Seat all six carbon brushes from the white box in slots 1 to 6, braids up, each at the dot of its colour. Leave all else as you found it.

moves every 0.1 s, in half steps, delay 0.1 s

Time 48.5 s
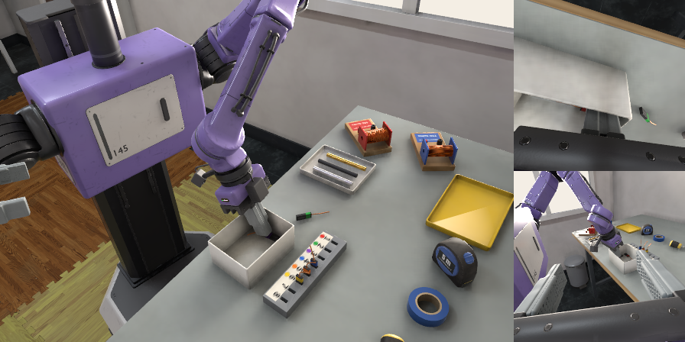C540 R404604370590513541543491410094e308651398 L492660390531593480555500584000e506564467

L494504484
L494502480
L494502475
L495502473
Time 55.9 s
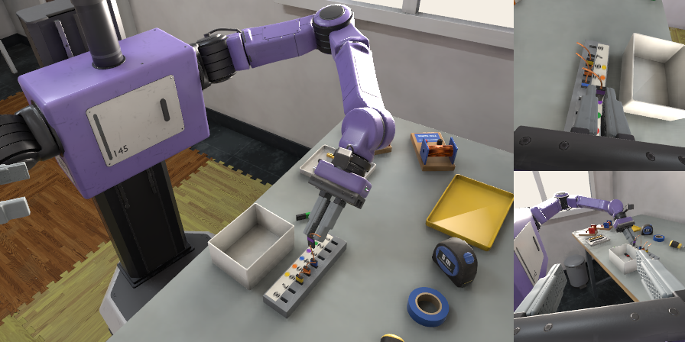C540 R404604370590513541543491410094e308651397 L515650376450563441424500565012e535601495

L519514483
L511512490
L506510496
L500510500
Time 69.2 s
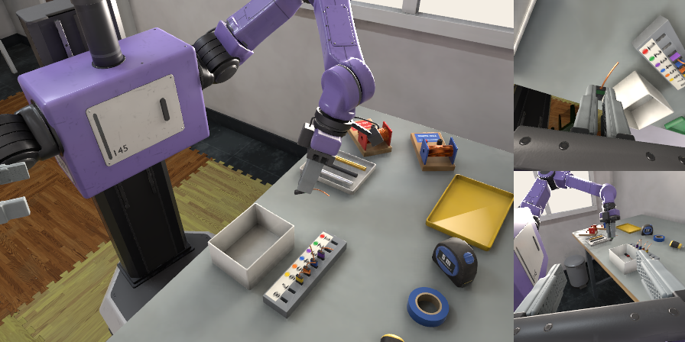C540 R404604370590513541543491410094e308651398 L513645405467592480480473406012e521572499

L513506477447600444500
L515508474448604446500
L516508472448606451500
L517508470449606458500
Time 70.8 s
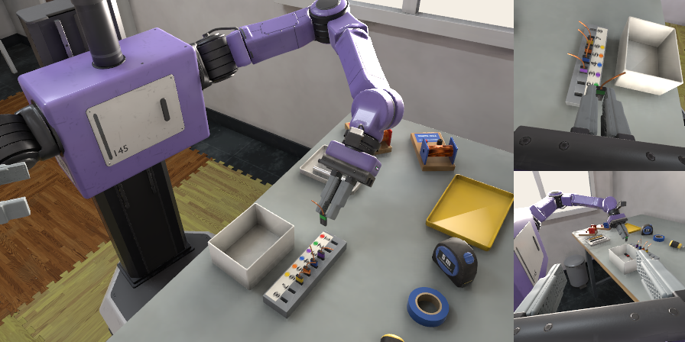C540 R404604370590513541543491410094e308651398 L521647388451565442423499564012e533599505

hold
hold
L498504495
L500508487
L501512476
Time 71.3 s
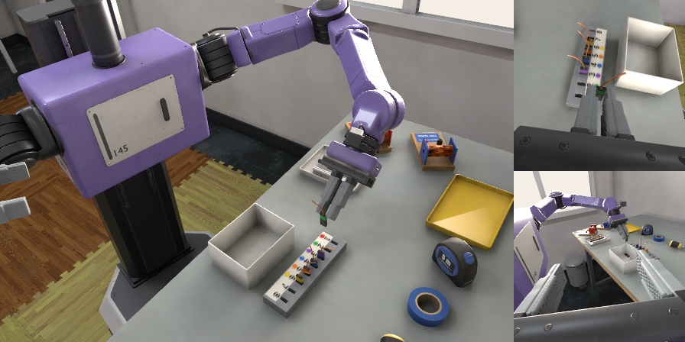C540 R404604370590513541543491410094e308651398 L521647387450564442424500565012e534600505

L500516469
L500516462
L500516462
L501514465499500497500
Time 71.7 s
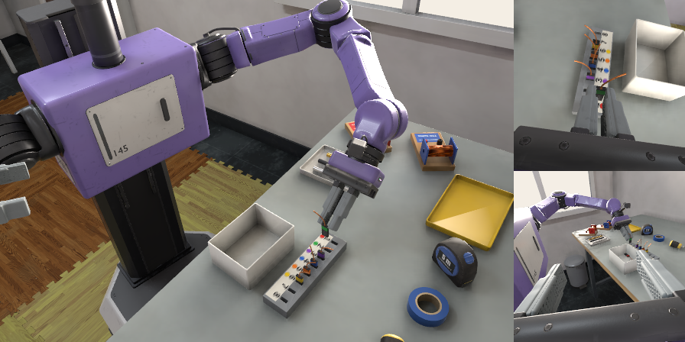C540 R404604370590513541543491410094e308651398 L521650382450564442424499565012e534600499

L500514471
L499512484
L499510493
L498510499
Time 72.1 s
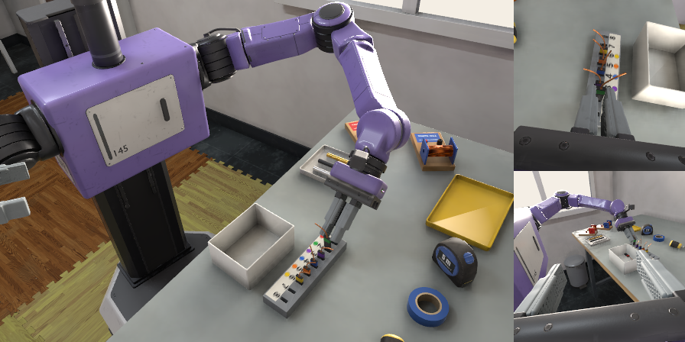C540 R404604370590513541543491410094e308651398 L521652377451565442424500565012e534600494

L499510502
L498510504
L498510504
hold
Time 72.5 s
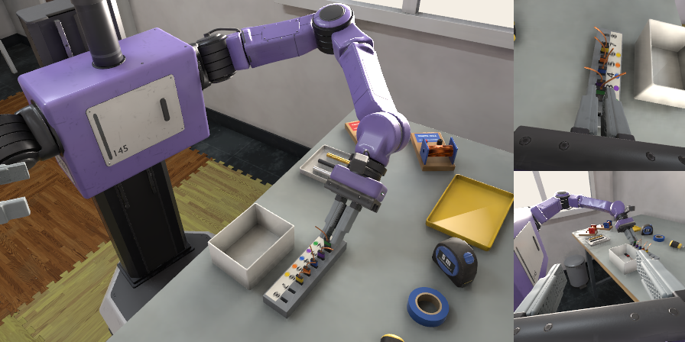C540 R404604370590513541543491410094e308651398 L521653377451565442424500565012e534600493

hold
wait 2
L498506504
L498510504500500500510
L498510504500500500506
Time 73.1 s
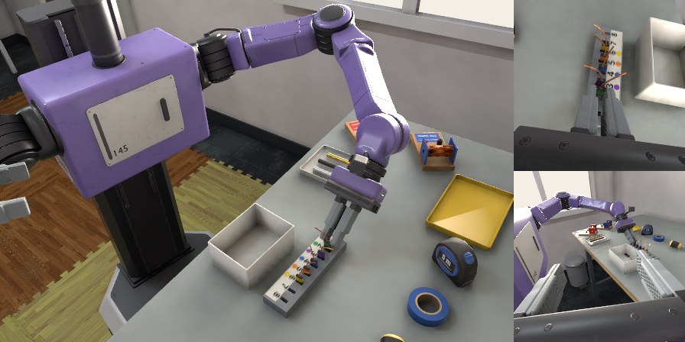C540 R404604370590513541543491410094e308651398 L521654377451565442424500565012e534601493

hold
hold
hold
hold
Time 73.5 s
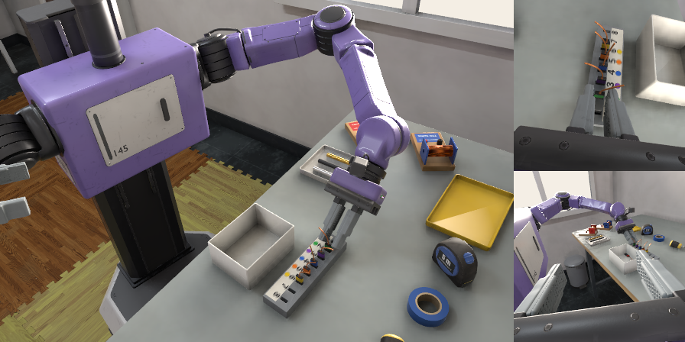C540 R404604370590513541543491410094e308651398 L522655377451565442424500565018e535601493

hold
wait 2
L502486510504500497500
L503468517506500492500
L497446525517498479500e485442486
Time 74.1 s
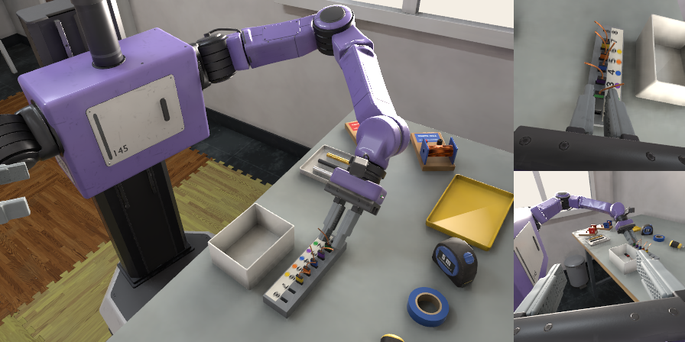C540 R404604370590513541543491410094e308651398 L522655377451565442424500565018e535601493

L485436531530498466500
L466440528548498447500
L450452525563498435500
L436466518574498425500
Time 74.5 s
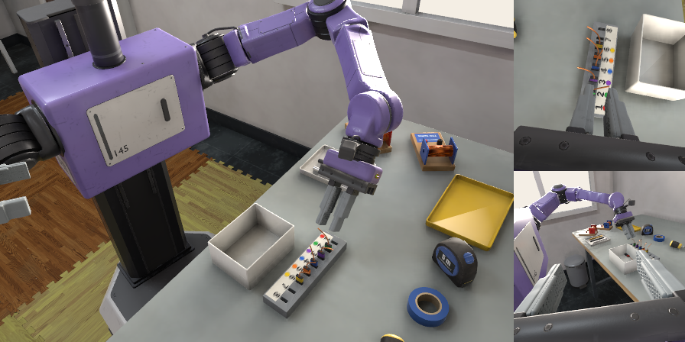C540 R404604371590513541543491410094e308651397 L520646381461578451424503565018e531589493

L428476512581500419483
L425482508585500421500
L421486507587500426500e321436305
L427492505580500436500e326478318
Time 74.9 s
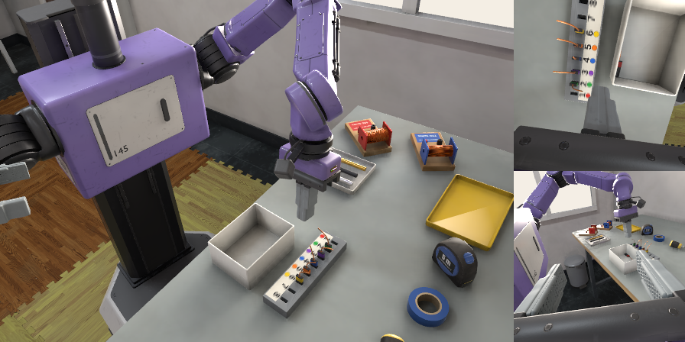C540 R404604370590513541543491410094e308651397 L510642383498599489426506567000e514567474

L432500503569500449500e343514342
L448512502550500464500
L466520501531500477500
L483520503
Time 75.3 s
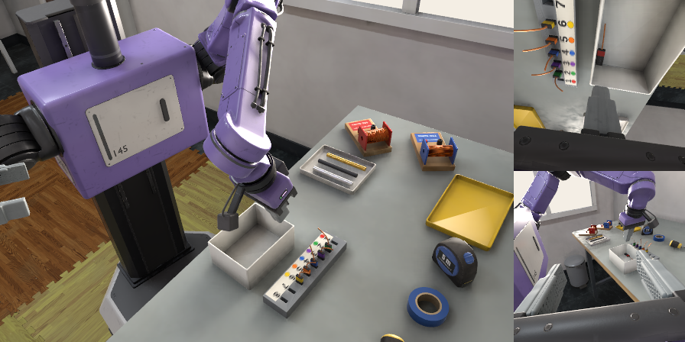C540 R404604370590513541543491410094e308651397 L500641383528592528427501569000e489564451

hold
hold
hold
hold
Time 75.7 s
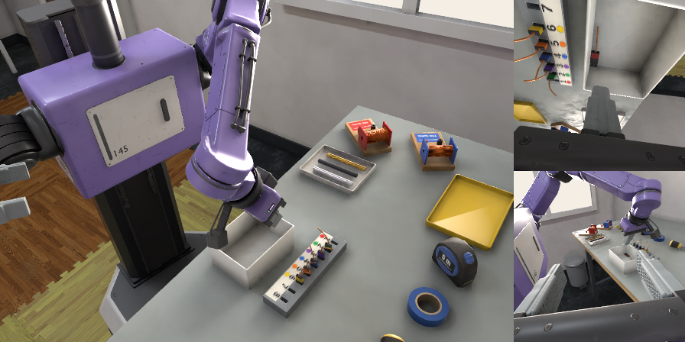C540 R404604370590513541543491410094e308651397 L498643383532588534427500569000e484566446

L498512499499500497500
L499526493497498496500
L499544488495498496500
L500556487494498495500
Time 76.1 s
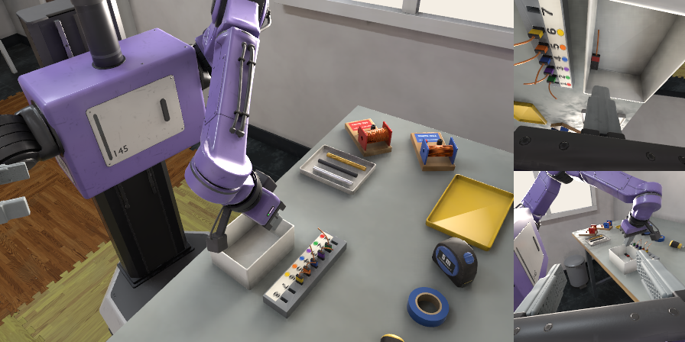C540 R404604370590513541543491410094e308651397 L498645382533588533427502568000e484566446

L497566492495498496500
L497566496
L497560501
L499548502498500499500
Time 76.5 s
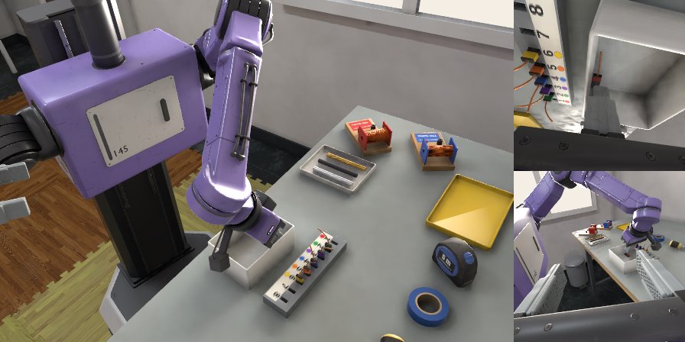C540 R404604370590513541543491410094e308651397 L498655380535588532426505568000e485571442

L498534504
L497522505
L494512508
L489506513
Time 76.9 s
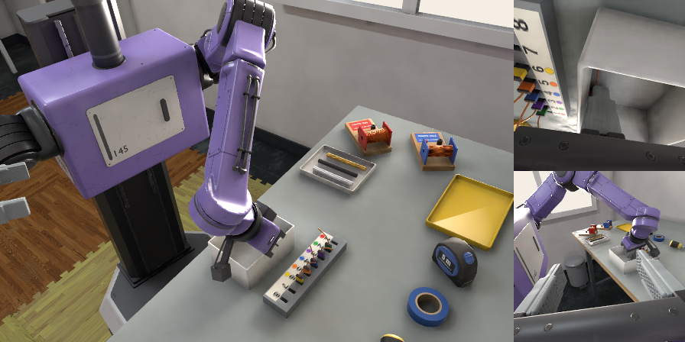C540 R404604370590513541543491410094e308651397 L498660380535588532427505568000e487573440

L482502518
L477502524
L475502524
L479502521
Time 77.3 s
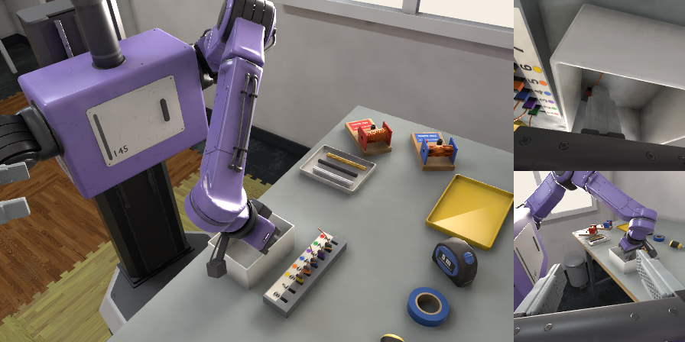C540 R404604370590513541543491410094e308651397 L495661383535588531427505568000e487572441

L486502515
hold
hold
hold
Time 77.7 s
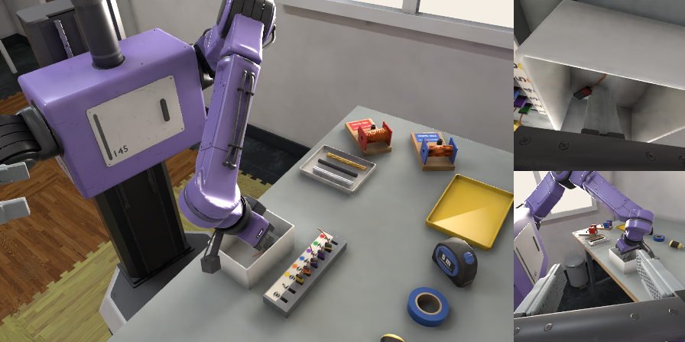C540 R404604370590513541543491410094e308651397 L493661385535588531427505568000e487571442

hold
hold
L504488502503514499500e492502494
L509474500504530500517
L514454498508548497500
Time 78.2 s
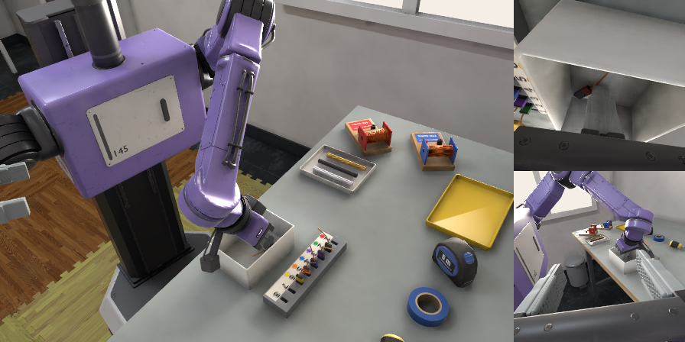C540 R404604370590513541543491410094e308651397 L493660385536588531429505570003e487571443

L517444497511560496500
L518442495511560496500
L515450496511552496500
L510466498506534496500
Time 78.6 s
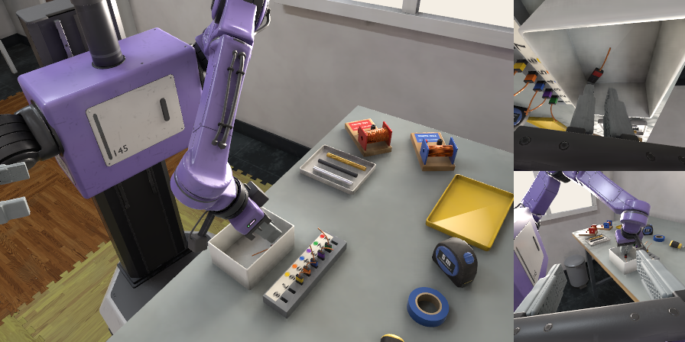C540 R404604370590513541543491410094e308651398 L496651384546586523453502588018e485565446

L504482500504518497500
hold
hold
hold
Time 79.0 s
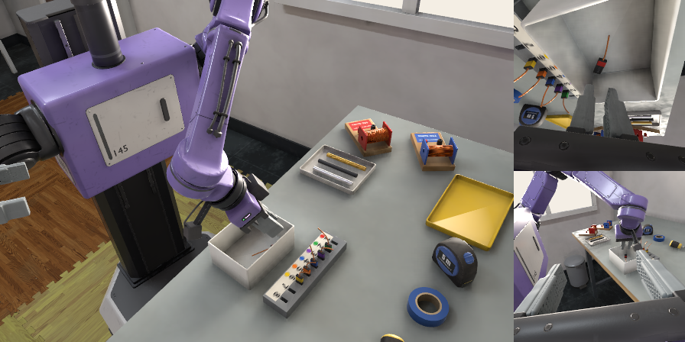C540 R404604370590513541543491410094e308651398 L497648383549585519464500593018e484563449

hold
L496504500498508504483
L492508498498518508500
L491520496497524510500
L489534495497526512500
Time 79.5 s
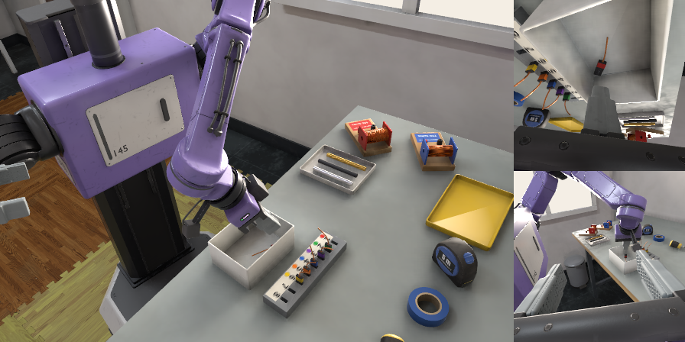C540 R404604370590513541543491410094e308651397 L497649383548586516468500595000e485563450

L490548497
L494552499497510505500
L497550501e507530472
L499542502
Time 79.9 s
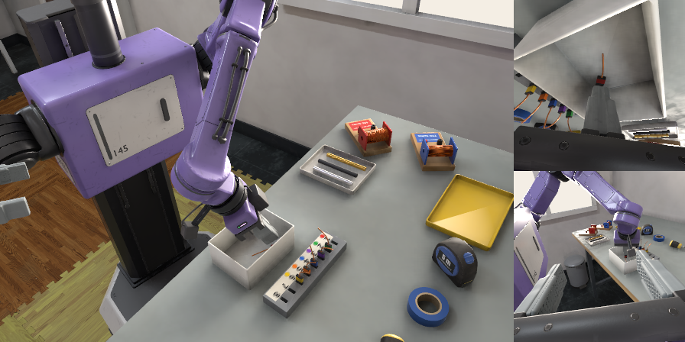C540 R404604370590513541543491410094e308651398 L496655382546588511478500597000e488564449

L499530502
L496520503
L495512506
L492506507
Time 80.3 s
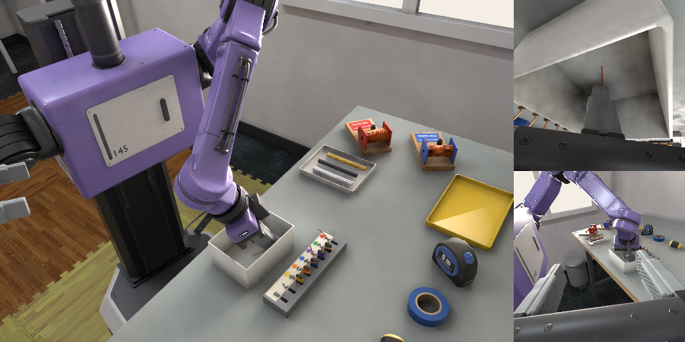C540 R404604370590513541543491410094e308651397 L496660382546588510478500598000e488566448

L489504510
L487502509
hold
hold
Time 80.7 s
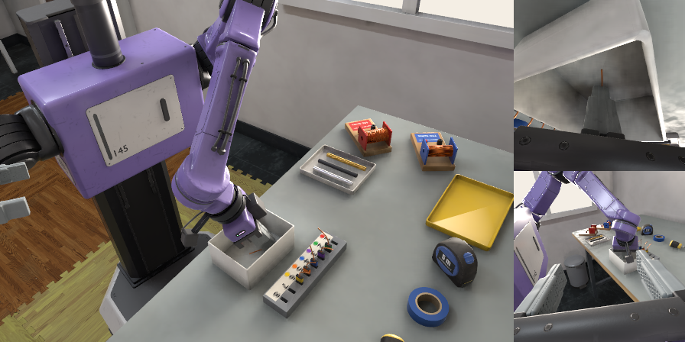C540 R404604370590513541543491410094e308651397 L494660383546588510478500598000e488566448

hold
hold
L498486504
L498470504501502498517
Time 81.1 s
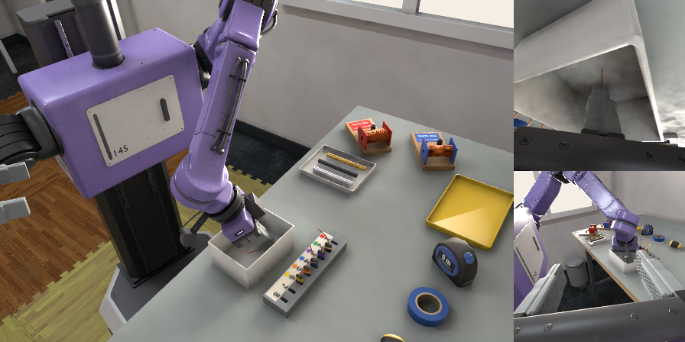C540 R404604370590513541543491410094e308651397 L494660383546588510478500598000e488566448

L503452504500506496500
L507444503501510494500
L512454503503514490500
L514470502503516488500
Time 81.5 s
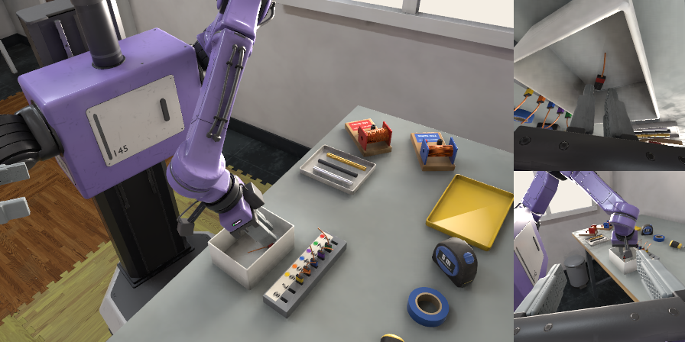C540 R404604370590513541543491410094e308651397 L494653383548587509481500598018e487563450

L510488503503514490500
hold
hold
hold
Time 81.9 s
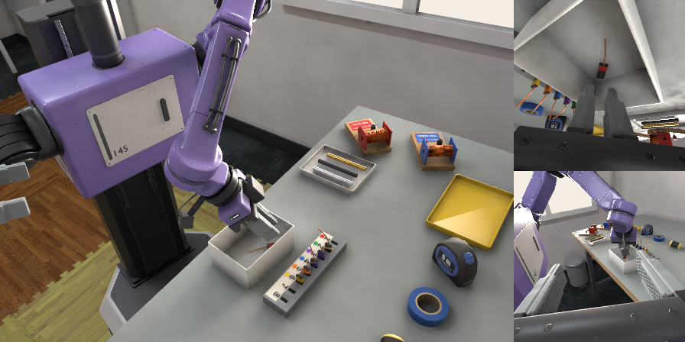C540 R404604370590513541543491410094e308651397 L496651383553585507488500599018e486561452

hold
L499510502
L499522502500498500500
L498536504
L496544503
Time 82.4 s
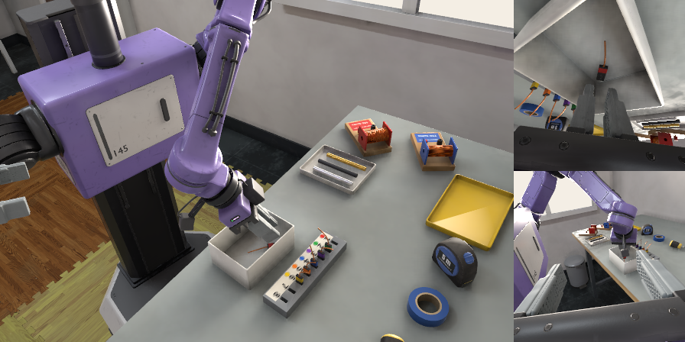C540 R404604370590513541543491410094e308651397 L496652383553585507488500599018e486561452

L496544503498498499500
L496540503
L498530504
L498520504
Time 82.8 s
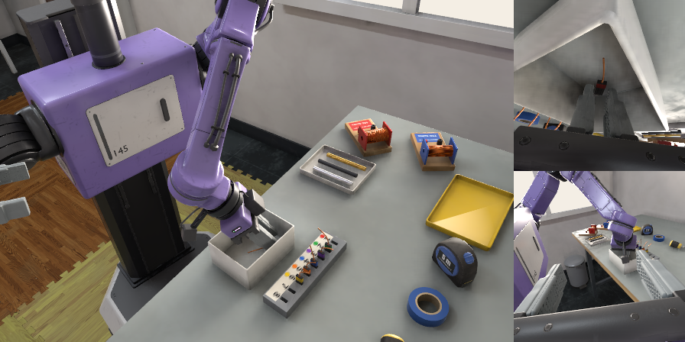C540 R404604370590513541543491410094e308651397 L496659383553585507487500599018e486564449

hold
L499506502
hold
L499502502500500500490
hold
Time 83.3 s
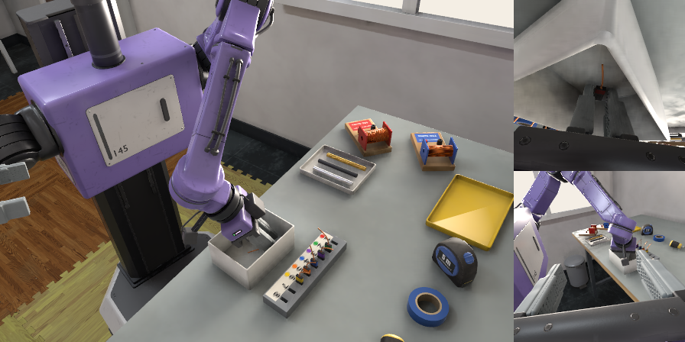C540 R404604370590513541543491410094e308651397 L496660383553584507487500599018e487565448

hold
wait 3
L499486502
L499468502
L499444502
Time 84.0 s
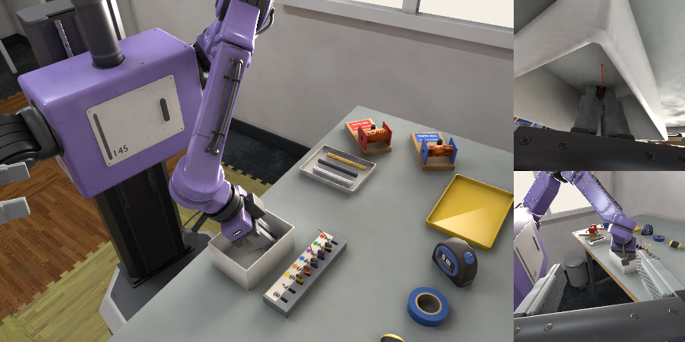C540 R404604370590513541543491410094e308651397 L496660383553584507487500599012e487565448

L498428504499500502500e493480519
L500420504496498503500
L504424506492496507500
L514446509480490519500
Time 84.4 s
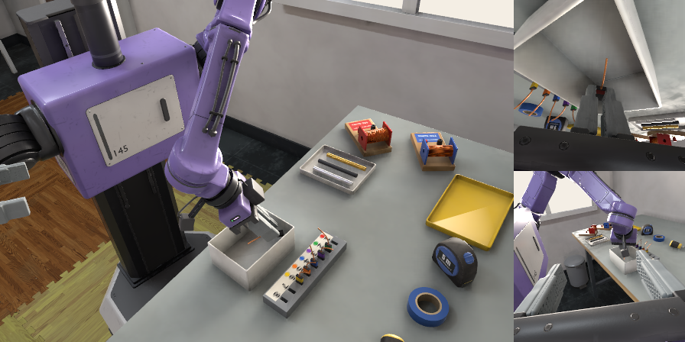C540 R404604370590513541543491410094e308651397 L496650383552585506487501599012e486561452

L523470511466484533500
L537490516452478550500
L544504519440470564500
L550510522438464579500
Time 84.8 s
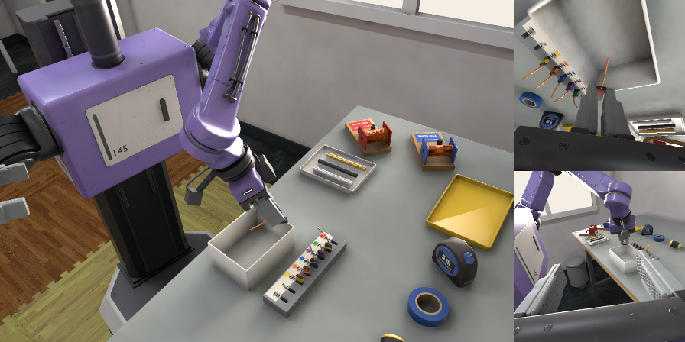C540 R404604370590513541543491410094e308651397 L499643384540592496479513597012e495558464

L551514523437460589500
L550514520442460598500
L549514519448462604500e615652629
L547512518458466602500
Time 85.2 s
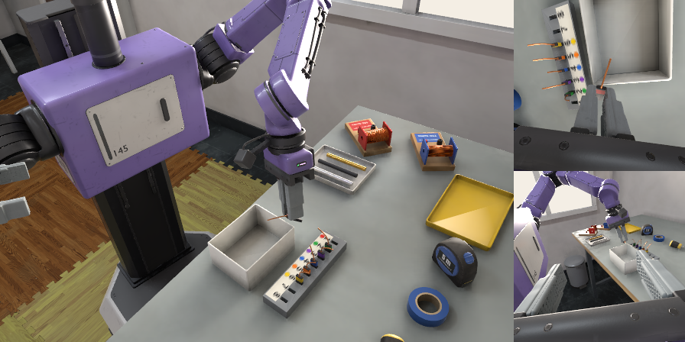C540 R404604370590513541542491410094e308651398 L507645387499595468451528583012e520571487

L543510516465472596500
L536506513474478581500
L529504509480484564500
L517502506487490540500
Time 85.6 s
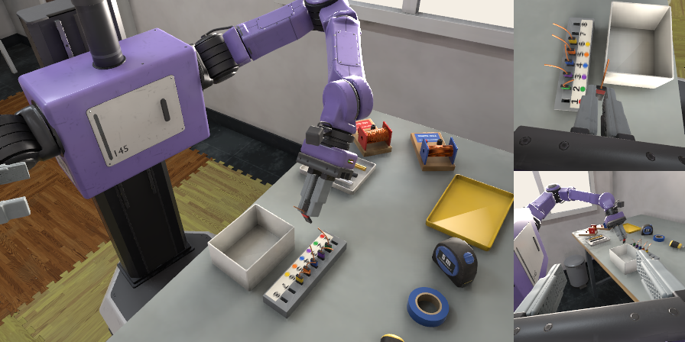C540 R404604370590513541542491410094e308651397 L514647389460575447427510568012e532593504

hold
hold
hold
L498500504
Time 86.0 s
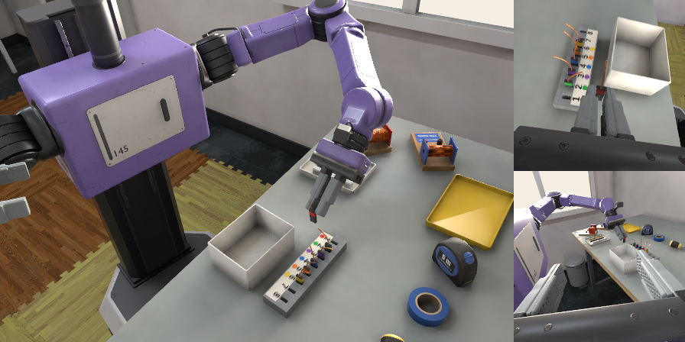C540 R404604370590513541543491410094e308651397 L516647390450564441424500565012e533599508

hold
L499502502
L504504497
L511508492
L519512483
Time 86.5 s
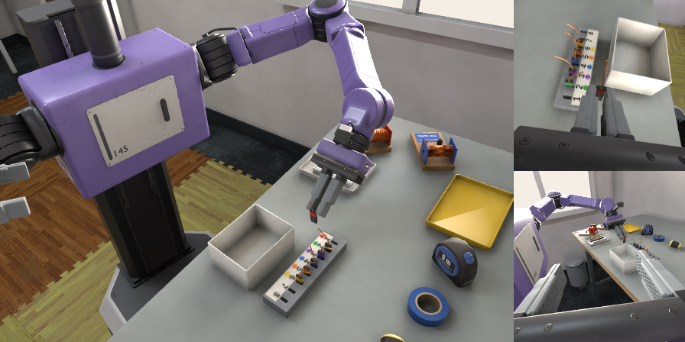C540 R404604370590513541543491410094e308651397 L516647389450563441424500565012e533600508

L527518475
L532520471
L533520469500500500500
L531518473
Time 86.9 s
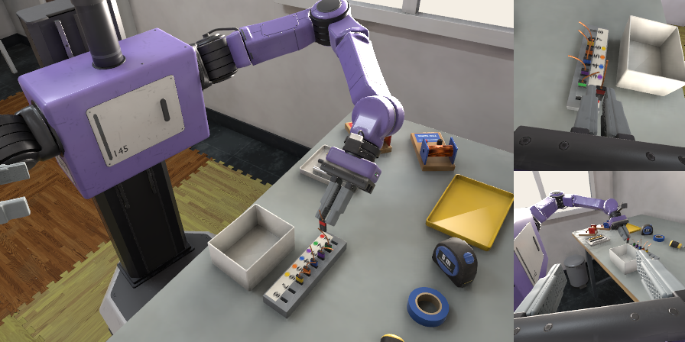C540 R404604370590513541542491410094e308651397 L521650385450563441424500565012e534600503

L524516478
L515512487
L507510495
L502508501
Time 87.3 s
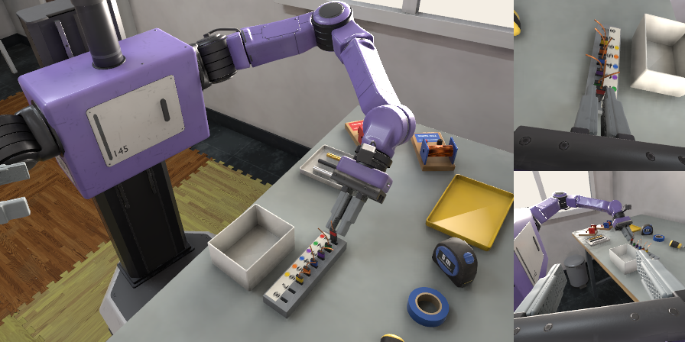C540 R404604370590513541543491410094e308651397 L525652382450563441424500565012e534601498

L499508502
L498510504
L498510504
hold
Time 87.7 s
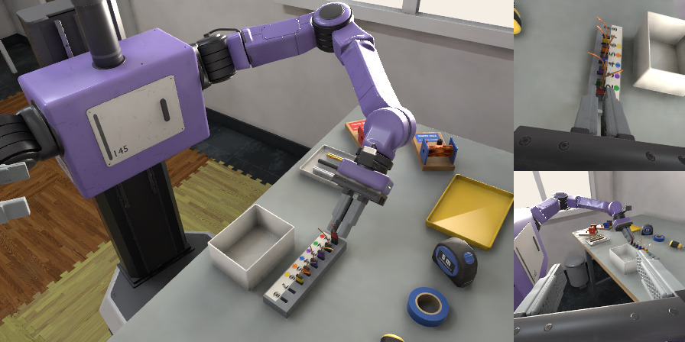C540 R404604370590513541543491410094e308651397 L525653381450563441424500565012e534601497

hold
hold
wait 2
L498506504
L498512504500500500510
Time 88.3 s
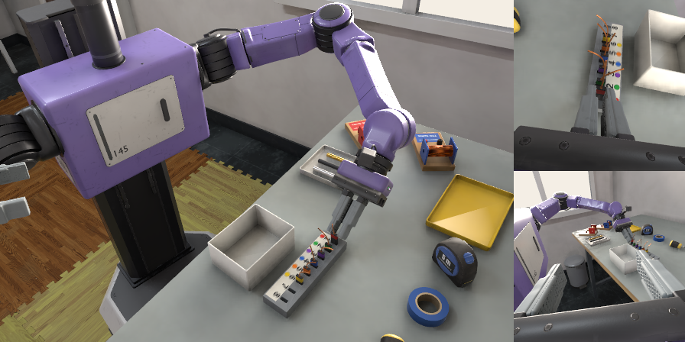C540 R404604370590513541543491410094e308651397 L525654381450563441424500565012e535602497

L498512504500500500506
hold
hold
hold
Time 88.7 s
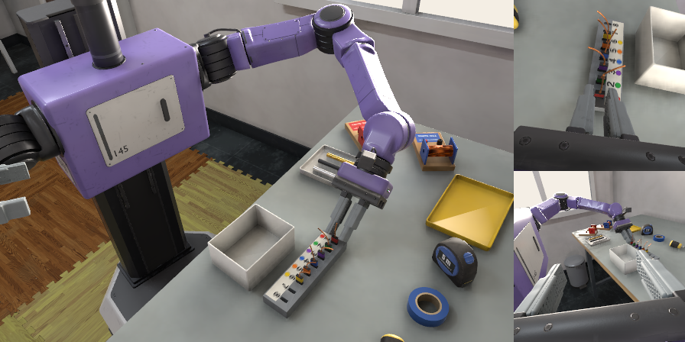C540 R404604370590513541543491410094e308651397 L525655382450563441424500565018e535602497

hold
hold
hold
L503488508
L509472513
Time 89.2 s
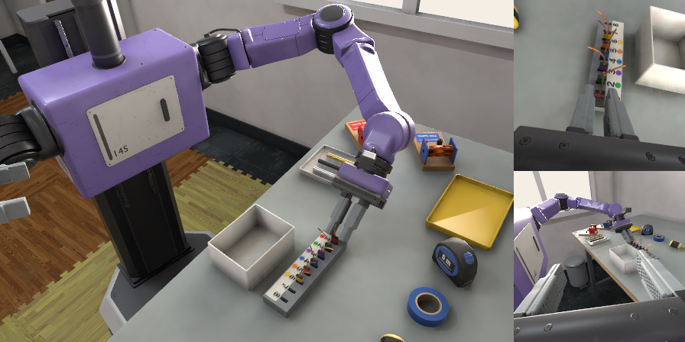C540 R404604370590513541543491410094e308651397 L525655382450563441424500565018e535602497

L515450520
L516434528501500498500
L514420531502500496500
L508412535502498492540
